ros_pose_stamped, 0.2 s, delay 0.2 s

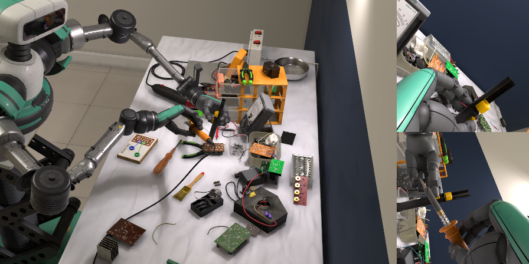R 613 19 180, 81 1 -58, 33 82 47, 12, tips 22 38 123, 21 68 127, 4 62 126, -12 53 121, -27 57 109. L 665 141 144, 10 -99 3, -98 -10 19, 19, tips 15 -29 124, 24 -63 126, 6 -62 126, -9 -41 64, -22 -39 58. Base. Camera 787 -1329 1181, -10 80 -59, 99 15 4
right_pose: {position: {x: 0.6129, y: 0.0186, z: 0.1800}, orientation: {x: 0.268, y: 0.847, z: 0.141, w: 0.436}}
right_gripper: {position: 0.0118}
right_thumb: {thumb_x: 0.0219, thumb_y: 0.0382, thumb_z: 0.1228}
right_index: {index_x: 0.0210, index_y: 0.0675, index_z: 0.1270}
right_middle: {middle_x: 0.0037, middle_y: 0.0625, middle_z: 0.1265}
right_ring: {ring_x: -0.0124, ring_y: 0.0534, ring_z: 0.1212}
right_little: {little_x: -0.0271, little_y: 0.0567, little_z: 0.1087}
left_pose: {position: {x: 0.6652, y: 0.1414, z: 0.1436}, orientation: {x: 0.560, y: -0.415, z: 0.484, w: 0.529}}
left_gripper: {position: 0.0190}
left_thumb: {thumb_x: 0.0145, thumb_y: -0.0289, thumb_z: 0.1244}
left_index: {index_x: 0.0239, index_y: -0.0633, index_z: 0.1256}
left_middle: {middle_x: 0.0062, middle_y: -0.0625, middle_z: 0.1256}
left_ring: {ring_x: -0.0094, ring_y: -0.0405, ring_z: 0.0636}
left_little: {little_x: -0.0217, little_y: -0.0392, little_z: 0.0576}
base: {forward: 0.0000, left: 0.0000, turn_left: 0.000}

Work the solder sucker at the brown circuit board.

right_pose: {position: {x: 0.6303, y: 0.0221, z: 0.1684}, orientation: {x: 0.268, y: 0.822, z: 0.002, w: 0.503}}
right_gripper: {position: 0.0004}
right_thumb: {thumb_x: 0.0219, thumb_y: 0.0584, thumb_z: 0.1142}
right_index: {index_x: 0.0202, index_y: 0.0513, index_z: 0.1222}
right_middle: {middle_x: 0.0039, middle_y: 0.0583, middle_z: 0.1248}
right_ring: {ring_x: -0.0124, ring_y: 0.0533, ring_z: 0.1216}
right_little: {little_x: -0.0270, little_y: 0.0567, little_z: 0.1087}
left_pose: {position: {x: 0.6895, y: 0.1669, z: 0.1308}, orientation: {x: 0.612, y: -0.329, z: 0.516, w: 0.501}}
left_gripper: {position: 0.0040}
left_thumb: {thumb_x: 0.0149, thumb_y: -0.0319, thumb_z: 0.1239}
left_index: {index_x: 0.0235, index_y: -0.0613, index_z: 0.1248}
left_middle: {middle_x: 0.0061, middle_y: -0.0608, middle_z: 0.1251}
left_ring: {ring_x: -0.0095, ring_y: -0.0406, ring_z: 0.0634}
left_little: {little_x: -0.0215, little_y: -0.0392, little_z: 0.0575}
